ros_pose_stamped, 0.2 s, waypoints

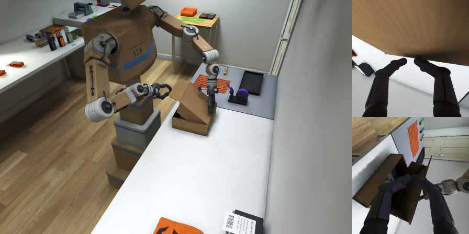R 274 -45 189, 43 80 -43, 23 36 90, 0, tips 0 -6 145, 0 8 146. L 528 -19 108, 17 -44 -88, 9 90 -43, 14, tips 0 16 143, 0 -15 146. Base. Camera 734 -1075 947, -29 71 -64, 93 38 0
right_pose: {position: {x: 0.2742, y: -0.0448, z: 0.1892}, orientation: {x: 0.219, y: 0.816, z: 0.522, w: 0.121}}
right_gripper: {position: 0.0000}
right_thumb: {thumb_x: 0.0000, thumb_y: -0.0056, thumb_z: 0.1453}
right_index: {index_x: 0.0000, index_y: 0.0080, index_z: 0.1463}
left_pose: {position: {x: 0.5282, y: -0.0186, z: 0.1080}, orientation: {x: 0.024, y: 0.969, z: -0.226, w: 0.093}}
left_gripper: {position: 0.0141}
left_thumb: {thumb_x: 0.0000, thumb_y: 0.0159, thumb_z: 0.1434}
left_index: {index_x: 0.0000, index_y: -0.0148, index_z: 0.1457}
base: {forward: 0.0000, left: 0.0000, turn_left: 0.000}

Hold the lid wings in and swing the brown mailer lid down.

right_pose: {position: {x: 0.2743, y: -0.0444, z: 0.1891}, orientation: {x: 0.219, y: 0.816, z: 0.521, w: 0.121}}
right_gripper: {position: 0.0005}
right_thumb: {thumb_x: 0.0000, thumb_y: -0.0027, thumb_z: 0.1441}
right_index: {index_x: 0.0000, index_y: 0.0049, index_z: 0.1453}
left_pose: {position: {x: 0.5267, y: -0.0162, z: 0.1100}, orientation: {x: 0.021, y: 0.970, z: -0.221, w: 0.095}}
left_gripper: {position: 0.0608}
left_thumb: {thumb_x: 0.0000, thumb_y: 0.0424, thumb_z: 0.1457}
left_index: {index_x: 0.0000, index_y: -0.0376, index_z: 0.1467}
base: {forward: 0.0001, left: 0.0002, turn_left: 0.000}
